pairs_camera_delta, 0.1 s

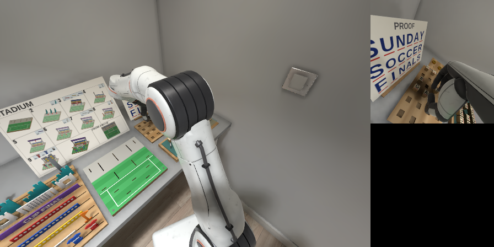R -166 -32 869, 0 72 70, 69 -51 52, 5, tips 24 47 155, 26 85 156, 9 62 105, -14 57 94, -31 55 84. Camera 637, 0 -72 -70

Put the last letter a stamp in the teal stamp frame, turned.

position x=-1 y=+2 z=+3 rotation rx=+0.0 ry=+0.2 rz=+0.1 grip=-1 thumb thumb_x=+0 thumb_y=+0 thumb_z=+0 index index_x=+0 index_y=+0 index_z=+0 middle middle_x=+0 middle_y=+0 middle_z=+1 ring ring_x=+0 ring_y=+0 ring_z=+0 little little_x=+0 little_y=+0 little_z=+0
